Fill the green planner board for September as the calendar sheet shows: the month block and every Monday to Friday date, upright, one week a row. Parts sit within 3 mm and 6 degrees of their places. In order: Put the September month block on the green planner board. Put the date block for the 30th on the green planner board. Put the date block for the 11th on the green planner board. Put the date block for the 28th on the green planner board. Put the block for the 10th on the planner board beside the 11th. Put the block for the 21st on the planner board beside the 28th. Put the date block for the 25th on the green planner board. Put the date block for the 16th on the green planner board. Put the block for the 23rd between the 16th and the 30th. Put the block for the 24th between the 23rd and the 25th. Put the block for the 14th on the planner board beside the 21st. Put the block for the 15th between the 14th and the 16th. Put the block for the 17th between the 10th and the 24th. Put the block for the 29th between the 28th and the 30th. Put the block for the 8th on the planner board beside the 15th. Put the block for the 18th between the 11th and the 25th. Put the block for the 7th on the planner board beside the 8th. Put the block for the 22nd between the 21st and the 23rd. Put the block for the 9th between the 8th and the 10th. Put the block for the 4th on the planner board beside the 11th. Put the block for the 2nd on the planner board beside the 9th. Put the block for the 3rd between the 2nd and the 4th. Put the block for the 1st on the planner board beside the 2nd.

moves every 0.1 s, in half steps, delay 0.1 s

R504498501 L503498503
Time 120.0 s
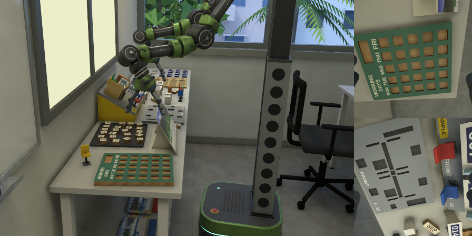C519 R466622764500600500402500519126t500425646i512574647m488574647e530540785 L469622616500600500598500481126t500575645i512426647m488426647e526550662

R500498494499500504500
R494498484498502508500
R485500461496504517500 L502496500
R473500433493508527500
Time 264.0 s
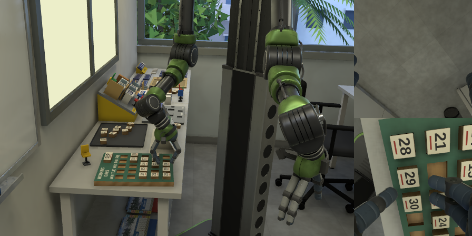C519 R491662585499600500400499503038t500472645i512526646m488527647e509569655 L578622443500600500574500567126t500575645i512426647m488426647e576549516

R404498603498594501500
R400502618500604500500
R401502626500610500500
R407502630500612500500
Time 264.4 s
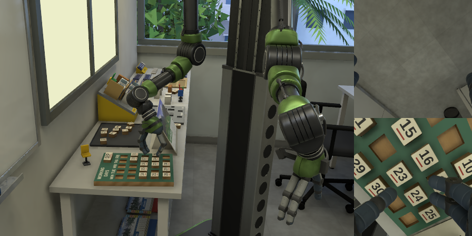C519 R475661601500600500414500551038t500472645i512527646m488527647e518568663 L578622443500600500574500567126t500575645i512426647m488426647e576549515

R413502634501612502500
R419502638501612502500
R425504642503614501500
R431504646503616501500
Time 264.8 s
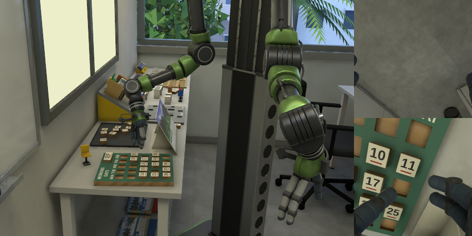C519 R460661623501600499464501593038t500472645i512527646m488527647e528567660 L578622443500600500574500567126t500575645i512426647m488426647e576549515

R437504650503616501500
R443504654503616501500
R451504657503616501500
R458504659503614501500
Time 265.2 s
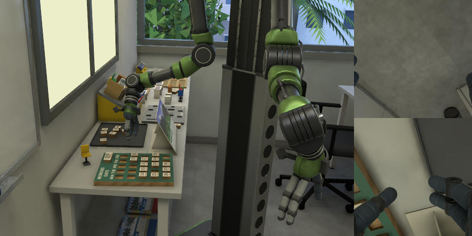C519 R449662648501600499531501595038t500472645i512527646m488527647e530567651 L578622443500600500574500567126t500575645i512426647m488426647e576549515

R465504660503614501500
R472504661502612499500
R479502663502610499500
R485502656504604498500
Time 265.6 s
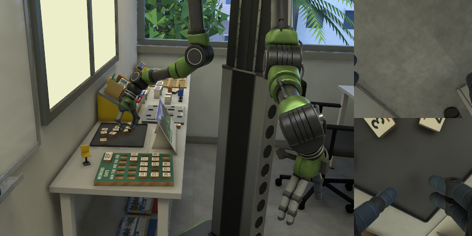C519 R443662674500600498584501555038t500472645i512527646m488527647e524568646 L578622443500600500574500567126t500575645i512426647m488426647e576549515

R490504641504594500500
R496510608504570500500
R496514573503548501500
R499512539
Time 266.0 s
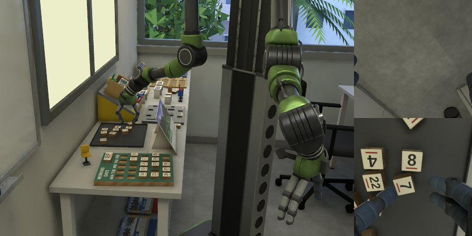C519 R441663698500600499600500502038t500472645i512527646m488527647e516569648 L578622443500600500574500567126t500575645i512426647m488426647e576549515

R500506520502512499500
hold
hold
hold
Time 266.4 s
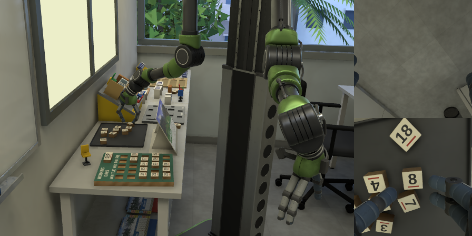C519 R441664703500600500600500491038t500472645i512527646m488527647e515569650 L578622443500600500574500567126t500575645i512426647m488426647e576549515

R498512501
R498522501
R499534503
R501538502
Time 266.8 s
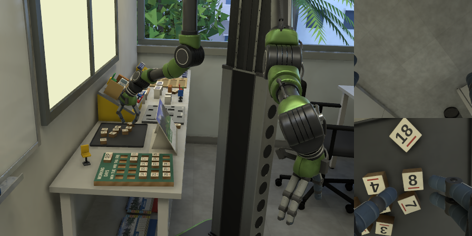C519 R440666703500600500600500491038t500472645i512527646m488527647e514569650 L578622443500600500574500567126t500575645i512426647m488426647e576549515

R501534502
R503526501t500503500i500497500m500496500
R501518502t500504500i500496500m500495500
R501512502t500504500
